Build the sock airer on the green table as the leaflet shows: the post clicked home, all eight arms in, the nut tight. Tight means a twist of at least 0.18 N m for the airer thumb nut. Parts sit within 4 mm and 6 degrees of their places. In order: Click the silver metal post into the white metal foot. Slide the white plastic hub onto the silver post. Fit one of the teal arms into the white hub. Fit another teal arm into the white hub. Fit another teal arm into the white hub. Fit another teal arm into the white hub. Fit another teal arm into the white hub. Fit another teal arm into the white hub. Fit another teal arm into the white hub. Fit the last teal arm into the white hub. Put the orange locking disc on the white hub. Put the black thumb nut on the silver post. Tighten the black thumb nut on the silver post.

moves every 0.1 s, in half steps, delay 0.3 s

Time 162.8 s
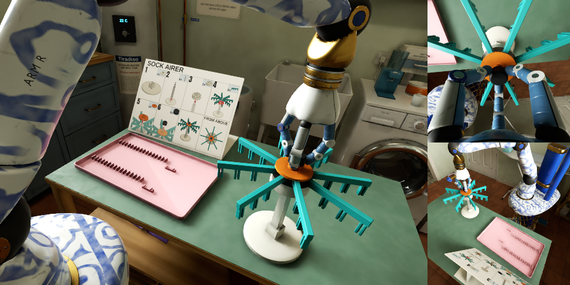C532 R545567346500600500541500409027t500478646i518511646m482511646e467494326

R497500500499614499500i482494491m515490492
R497500500499610499500
R497500500500590500500
R499500501500566500500
R499498501500538500500
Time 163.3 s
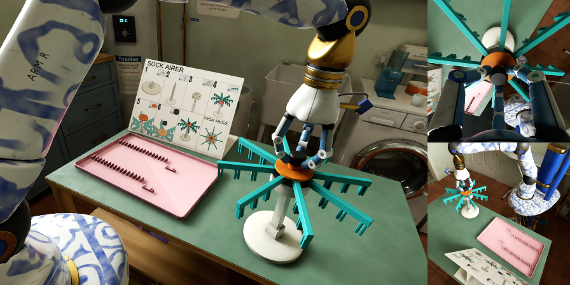C532 R545567346500600500443500418027t500478646i518511646m482511646e465497332

hold
hold
hold
Rt500506497i491497496m508495496
Rt500501500i499500500m501500500
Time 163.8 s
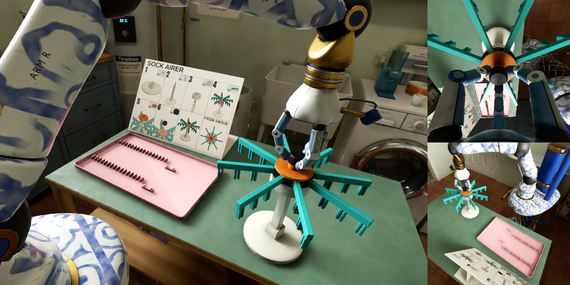C532 R545567346500600500415500448028t500477646i518511647m482511646e464498336

Rt500499500i501500500m499500500
R499498499500496500500t500499500i501501500m499501500
R499498499500476500500t500498500i501501500m498501500
R500498500500452500500t500498500i501502500m498501500
R500500500500422500500t500498500m498501500
R500500500501400501500i503502500m498501500
R500500500500388503500m498501500
R500500500500386500500m498501500
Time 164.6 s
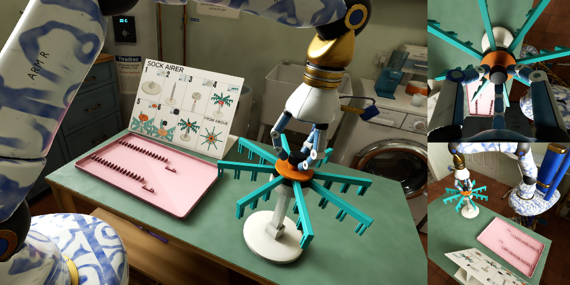C532 R544567346500600500429500429034t500474646i521513647m479512647e465498334

R500500500500386500500i501500500
R500500497500388500500
R501500499500386503500
R500500500500386503500
R500498500501386501500
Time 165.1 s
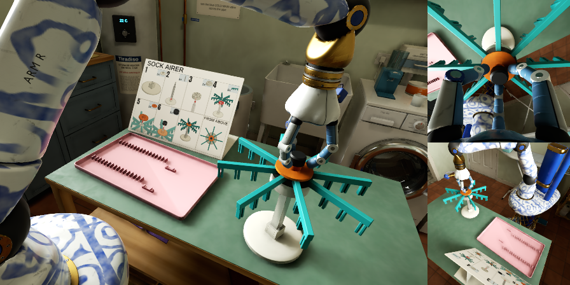C532 R544567346500600499522499402039t500473646i523514647m477514647e466495328

R500498500501388501500
R500500500500388500500
R501502501500386500500
R500500500501386501500
R499498499500386503500e504498490
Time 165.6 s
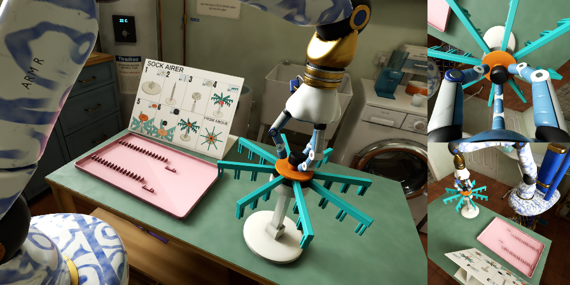C532 R544567346500600500595500468039t500473646i524514647m476514647e468493323

R500500500499386501500
R500500500500386500500
R501500499501388501500
R500500500501388501500
R500500500500386500500
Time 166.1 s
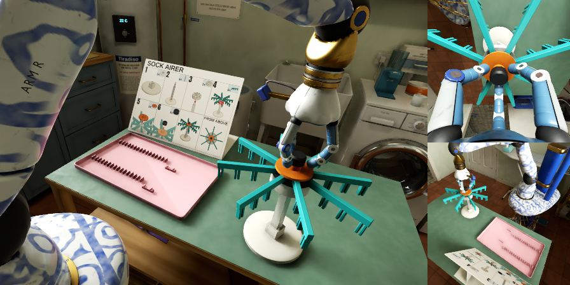C532 R544567346501600500576500565039t500473646i524514647m476514647e469492319

R500500500500386500500
R500498500500386500500
R500500500500386500500
R500500500500388500500
R500500500499388501500
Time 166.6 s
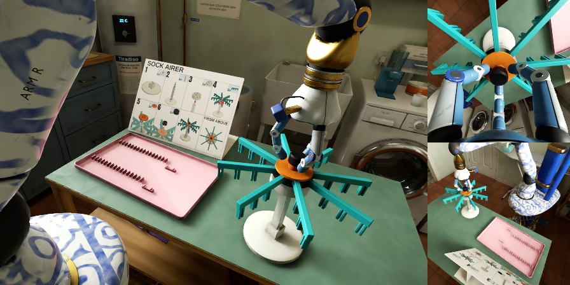C532 R545567346500600500484500599039t500473646i524514647m476514647e471492315

R500498500499386501500
R500500500501390501500t500502500i497498499m502498500
R500500500501408501500t500505500i495497499m504497500
R500500500500434500500i495497500
R499500501500464500500t500505500i496497500m504498500
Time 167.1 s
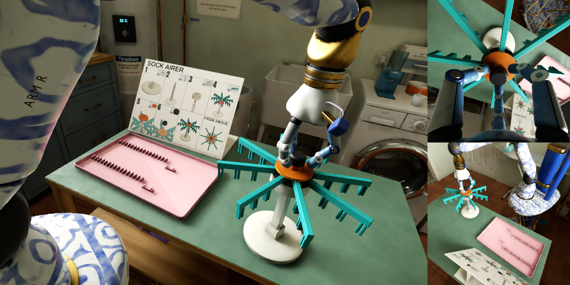C532 R545567346500600500407500537039t500473646i523514647m477514647e473492311

R499500499500488500500t500502500i501500500m502499500
Rt500505498i494496497m507497497
R500500500500504500500t500509496i489493494m513494494
R500500500500522500500i488493494
R499500499500548500500i489493495m512495495
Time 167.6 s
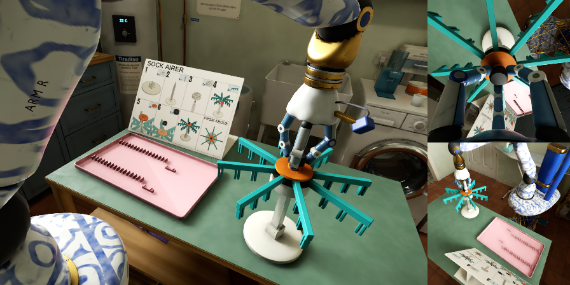C532 R545567346500600500400500497030t500477647i520512647m479511647e474492309

R499500499500578500500
R499500499500600500500
R499500499500612500500t500510496i487493494m512494494
R499500499499614499500t500511495i486492493m514493493
R499500499499614499500t500512494i484492492m516492492
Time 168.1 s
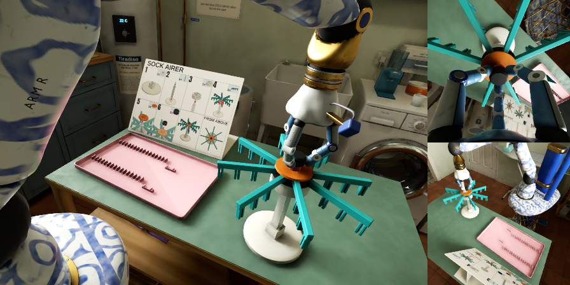C532 R545567346500600500407500538028t500478646i519511646m481511646e473492310

R499500499500616500500t500512495
R500500500500614500500i485491492
R499500501500614500500e491502522
R499500501499614499500
R499500501499614499500
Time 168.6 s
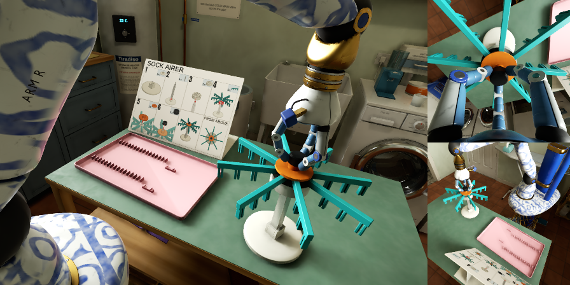C532 R545567346500600500484500599027t500479646i518511646m481510646e471492314

R500500500500614500500
R499500499501614499500
R500500500499614499500
R500498500499614499500
R499500501500612500500
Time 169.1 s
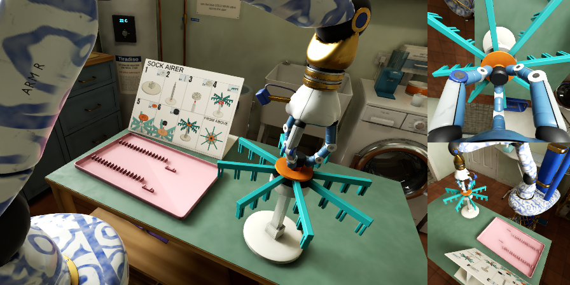C532 R545567346500600500577500564027t500479646i519511646m481510646e469492318

R499500501501612499500
R500500500499614499500
R500500500499614499500
R500498500499614499500
R500498500500614497500
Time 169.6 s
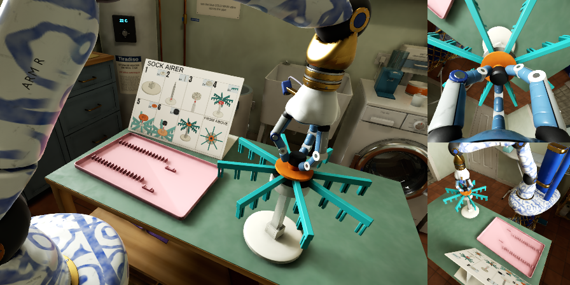C532 R545567346500600500597500478027t500479646i519511646m482511646e468493323

R500500500500614497500
R500498500500614500500i484492492
R500498500500614500500
R499498499499614499500e492512527
R499498499499614499500
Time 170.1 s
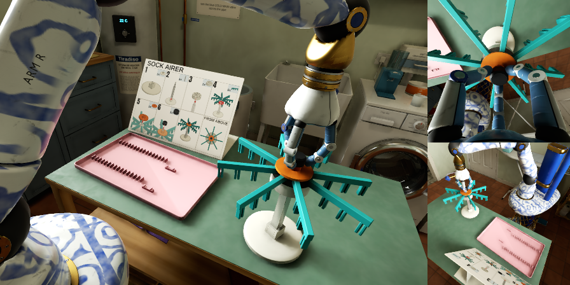C532 R544567346500600500521500402027t500479646i519511646m482511646e466495327

R501498499499610499500
R500498497500592500500
R499498499500568500500
R499498499500536500500
R499498499499512499500
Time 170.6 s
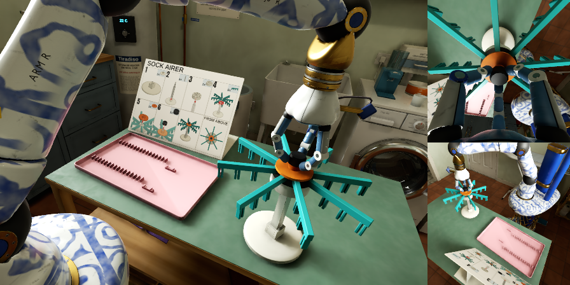C532 R545567346499600500429500429027t500479646i519511646m482510646e465498334

hold
hold
Rt500509496i487494495m511494495
R499496499t500503499i496498499m504498499
Rt500499500i501500500m499500500
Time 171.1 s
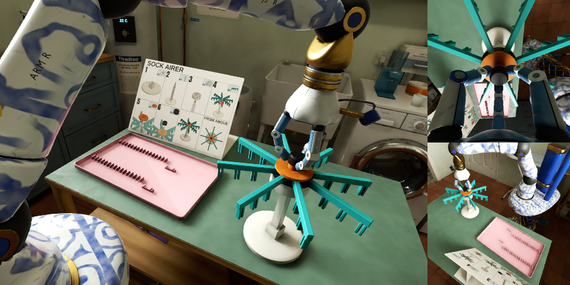C532 R545567346500600500415500448027t500479646i519511646m482510646e464498336

R500496497500496500500t500499500i501501500m499501500
R500498497500478500500t500499499i501501499m499501499
R500500500501452501500t500498499i502501499m499501499
R500500500501422501500t500498500i502501500m498502500
R500498500500400500500t500498500
R500498500500388500500
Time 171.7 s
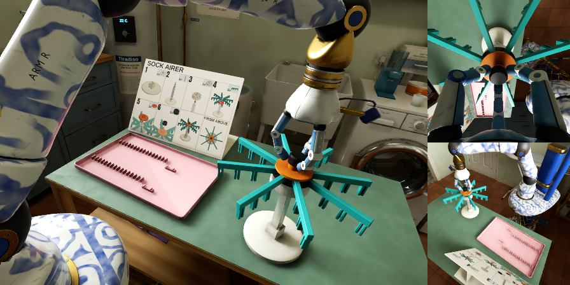C532 R545567346500600500421500439032t500476646i520512646m479511646e464498335

R500500500499386501500t500499500i501501500m499501500
R500500500500386503500m499501500
R500500500501386501500i501501500
R500500500501386501500t500499500
R499500499500388500500
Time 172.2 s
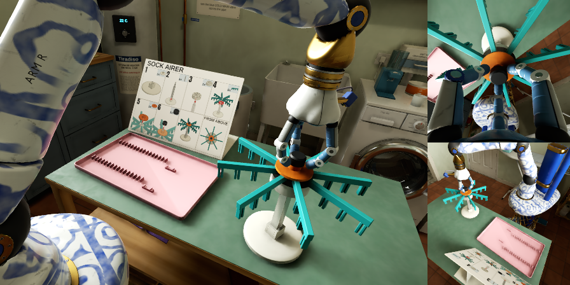C532 R545567346500600499501499400037t500474646i522513646m477513646e466496329

R500500500500386500500
R500500500501386501500
R500500500500386503500
R500500500499386501500
R500500500500388500500
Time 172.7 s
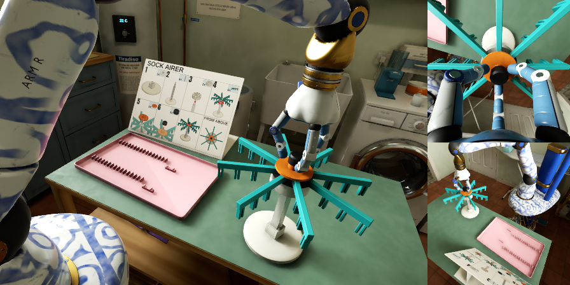C532 R544567346501600500586499450038t500473646i523513646m477514646e467494324

R500500500501386501500e504496490
R500500500501386501500
R500500500499386501500
R501498499500386500500
R500498500501386501500
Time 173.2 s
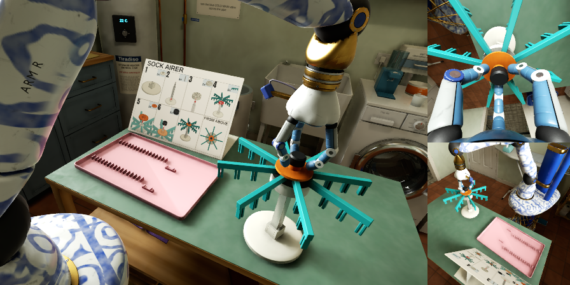C532 R544567346500600500588500548038t500473646i523513646m477514646e469493320

R500500500501386501500
R500500500500386500500
R500500500500386500500
R500500500500386500500
R500500500500386500500
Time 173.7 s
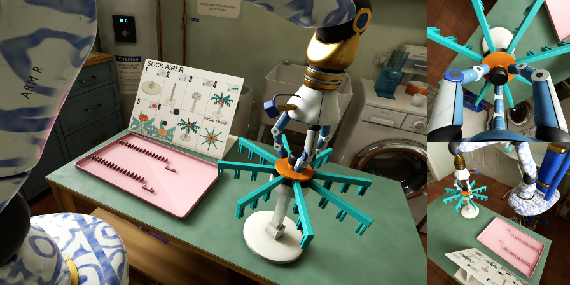C532 R545567346500600501504499600038t500473646i523513646m477514646e470492316

R500500500500388500500
R500498500500386500500
R500498500500390500500t500502500i499499500m502499500
R500500500500410500500t500504500i497498500m504498500
R500500500500434500500
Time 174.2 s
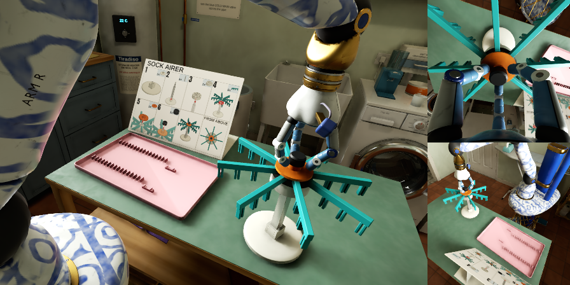C532 R544567346500600501423500563038t500473646i523513646m477514646e472492312

R500500500500464500500t500504500i497498500m504498500
Rt500504500i497498500m504498500
Ri501500500m500499500
R500500500500504500500t500503499i495497498m506497498
R500500500500522500500t500508497i489493495m512493494
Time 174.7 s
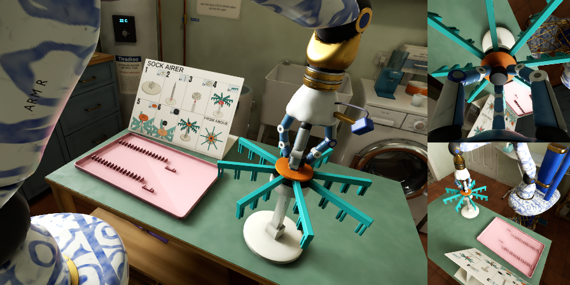C532 R545567346500600500400500497031t500477646i520512646m480512647e473492309

R500500500500548500500t500512495i484490492m517490491
R500500500500578500500
R500500500500600500500t500511495i485492493m515490492
R499500499500612500500
R499500499500616500500
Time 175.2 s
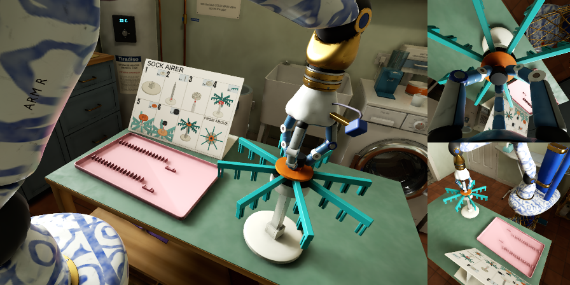C532 R545567346500600500402500520027t500479646i519511646m482511646e473492310

R500500500500614500500m514490492
R500500500500612500500
R499500499500614500500
R499500499500614500500
R499500499499614499500e491504522
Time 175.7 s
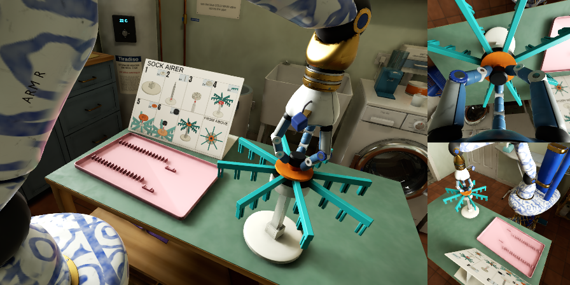C532 R545567346500600500455500590027t500478646i519511646m482511646e472492313

R499500499499614499500
R499500499500614500500
R499500499500614500500
R499500499500614500500
R499500499499614499500
